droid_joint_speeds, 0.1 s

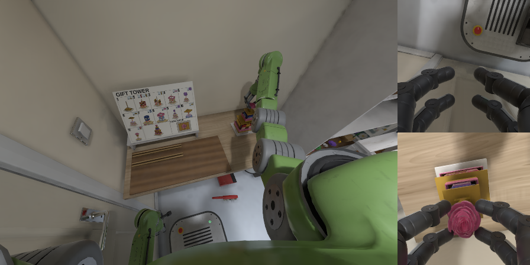R joints 28 59 8 45 120 147 11, 621 -481 1079, 0 0 -100, 14 99 0, 26, tips 19 -21 146, 18 21 146, -18 20 145, -18 -20 145. L joints -4 -32 -5 109 24 -85 40, 196 190 691, 0 0 -100, -98 -20 0, 21, tips 18 18 146, 18 -18 147, -18 -18 147, -18 18 147. Torso joints 783. Base. Head -14 53. Camera 105 -20 1621, 58 -14 -80, -24 -97 0

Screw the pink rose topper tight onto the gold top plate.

[0.01, 0.04, -0.20, 0.22, -0.12, 0.16, 1.88, 0.92, 0.000, 0.000, 0.000, 0.000, 0.000, 0.000, 0.000, 0.000, 0.000, 0.000, 0.000, 0.000, 0.00, 0.00, 0.00, 0.00, 0.00, 0.00, 0.00, 0.84, 0.000, 0.000, 0.000, 0.000, 0.000, 0.000, 0.000, 0.000, 0.000, 0.000, 0.000, 0.000, 0.000, 0.000, 0.000, 0.00, 0.00, 0.00]
